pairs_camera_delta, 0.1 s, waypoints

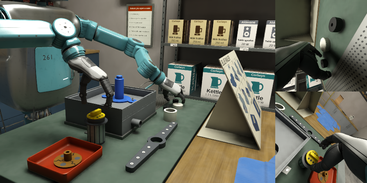R -126 32 692, -3 96 27, 89 15 -44, 68, tips 15 5 124, 23 88 126, 6 88 125. L 183 42 1121, 28 60 75, -89 -15 44, 39, tips 15 -9 124, 15 -84 125, 6 -44 74. Base. Camera 348, 3 -96 -26

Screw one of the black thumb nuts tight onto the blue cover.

R: rotation rx=+0.0 ry=-0.8 rz=-0.2 thumb thumb_x=+0 thumb_y=+0 thumb_z=+0 index index_x=+0 index_y=+0 index_z=+0 middle middle_x=+0 middle_y=+0 middle_z=+0 | L: position x=+0 y=+0 z=+0 rotation rx=+0.1 ry=+0.0 rz=-0.2 thumb thumb_x=+0 thumb_y=+0 thumb_z=+0 index index_x=+0 index_y=+0 index_z=+0 middle middle_x=+0 middle_y=+0 middle_z=+0 | base forward=+0 left=+0 turn_left=+0.0
